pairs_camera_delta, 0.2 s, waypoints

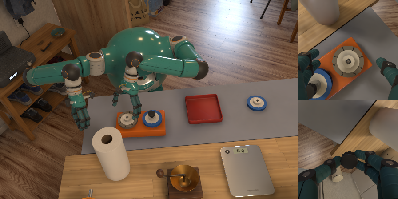R -292 110 1191, 8 93 35, 67 21 -71, 22, tips 0 -20 145, 12 19 146, -12 19 146. L -107 44 1227, -20 87 46, -78 -42 46, 108, tips 0 63 145, 12 -62 147, -12 -62 147. Base. Camera 1980, -9 -66 -75

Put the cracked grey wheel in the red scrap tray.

R: position x=+0 y=+0 z=+0 grip=-15 thumb thumb_x=+0 thumb_y=+21 thumb_z=-9 index index_x=+0 index_y=-16 index_z=-6 middle middle_x=+0 middle_y=-16 middle_z=-6 | L: position x=+0 y=+2 z=+3 rotation rx=+0.0 ry=+0.0 rz=+0.1 grip=+1 thumb thumb_x=+0 thumb_y=+0 thumb_z=+0 index index_x=+0 index_y=+0 index_z=+0 middle middle_x=+0 middle_y=+0 middle_z=+0 | base forward=+0 left=+0 turn_left=+0.0
